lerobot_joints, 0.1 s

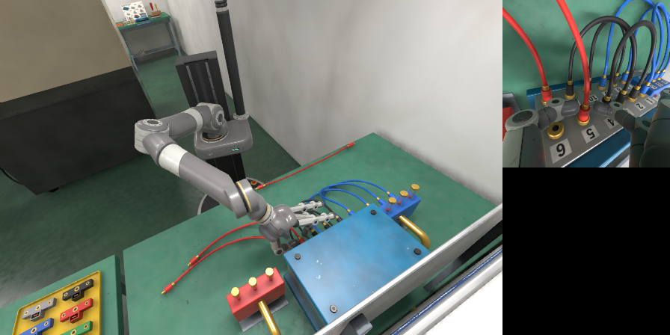R joints 33 66 77 84 -58 62 -88, 704 250 122, 10 56 -82, -34 79 50, 21, tips 0 -23 158, 30 125 157, 0 21 160, -30 122 160. Torso joints 682. Base. Camera 1047 119 811, -72 3 -70, 16 98 -12
{"j1.pos": 33.3, "j2.pos": 66.1, "j3.pos": 77.1, "j4.pos": 84.4, "j5.pos": -57.9, "j6.pos": 61.7, "j7.pos": -88.4, "grip.pos": 14, "thumb_x.pos": 0.0, "thumb_y.pos": -23.0, "thumb_z.pos": 157.9, "index_x.pos": 30.3, "index_y.pos": 124.6, "index_z.pos": 157.1, "middle_x.pos": 0.0, "middle_y.pos": 20.9, "middle_z.pos": 159.9, "ring_x.pos": -30.3, "ring_y.pos": 121.7, "ring_z.pos": 159.7, "t1.pos": 681.6, "forward.pos": 0.0, "left.pos": 0.0, "turn_left.pos": 0.0}

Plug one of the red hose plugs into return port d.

{"j1.pos": 34.4, "j2.pos": 65.3, "j3.pos": 77.8, "j4.pos": 84.7, "j5.pos": -57.4, "j6.pos": 62.6, "j7.pos": -89.2, "grip.pos": 17, "thumb_x.pos": 0.0, "thumb_y.pos": -26.4, "thumb_z.pos": 157.5, "index_x.pos": 30.3, "index_y.pos": 124.6, "index_z.pos": 157.2, "middle_x.pos": 0.0, "middle_y.pos": 23.7, "middle_z.pos": 159.7, "ring_x.pos": -30.3, "ring_y.pos": 126.1, "ring_z.pos": 155.5, "t1.pos": 681.7, "forward.pos": 0.1, "left.pos": 0.0, "turn_left.pos": 0.0}
